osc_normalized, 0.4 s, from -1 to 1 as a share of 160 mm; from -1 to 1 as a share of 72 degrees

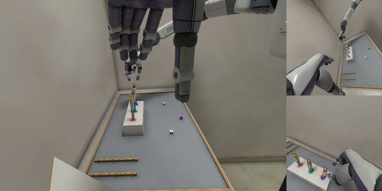R 563 -365 206, -1 37 -93, 100 2 0, 15, tips 15 26 125, 15 68 126, 6 43 74, -10 40 66, -21 39 59. L 479 151 363, 11 -23 -97, -40 88 -26, 96, tips 15 12 123, 21 -106 124, 4 -106 125, -13 -107 122, -28 -104 102. Base. Camera 493 349 408, 3 -92 -39, -100 -1 -7

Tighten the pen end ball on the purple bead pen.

[-0.002, 0.019, 0.007, -0.033, -0.001, 0.069, 0.69, 0.000, 0.000, 0.000, 0.000, 0.000, 0.000, 0.000, 0.000, 0.000, 0.000, 0.000, 0.000, 0.000, 0.000, 0.000, 0.000, 0.000, 0.000, 0.000, 0.000, 0.000, -1.00, 0.000, 0.000, 0.000, 0.000, 0.000, 0.000, 0.000, 0.000, 0.000, 0.000, 0.000, 0.000, 0.000, 0.000, 0.000, 0.000, 0.000, 0.000]
